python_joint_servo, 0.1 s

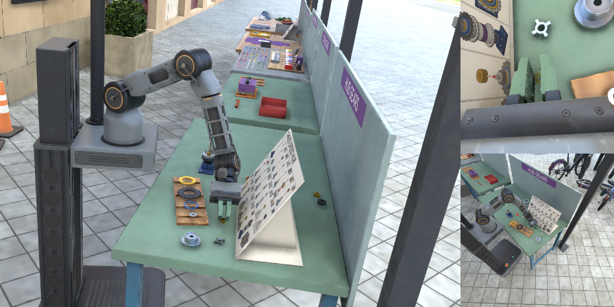R joints 33 52 106 -101 47 -27, 409 -384 898, -6 -81 -58, -100 7 0, 12. Torso joints 578. Base. Camera 227 -1645 1617, 13 92 -37, 99 -9 11
arm.servo_j([0.571, 0.909, 1.849, -1.767, 0.816, -0.468])
arm.gripper.move(0.012)
torso.move(0.578)
base.move(0.000, 0.000, 0.000)

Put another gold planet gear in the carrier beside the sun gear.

arm.servo_j([0.466, 0.865, 1.854, -1.496, 0.911, -0.527])
arm.gripper.move(0.009)
